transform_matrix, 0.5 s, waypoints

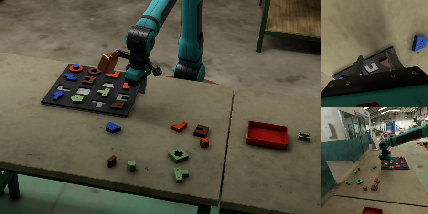R 690 -199 67, 0 -1 -100, 92 -39 0, 66. Camera 2238 -70 1040, -84 -2 -55, -7 100 6
matrix: 0.387 0.922 -0.004 0.690 0.922 -0.387 -0.010 -0.199 -0.011 0.000 -1.000 0.067; gripper: 0.066

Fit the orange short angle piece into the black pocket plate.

matrix: 0.531 0.848 -0.005 0.784 0.847 -0.531 -0.007 -0.032 -0.009 0.000 -1.000 0.051
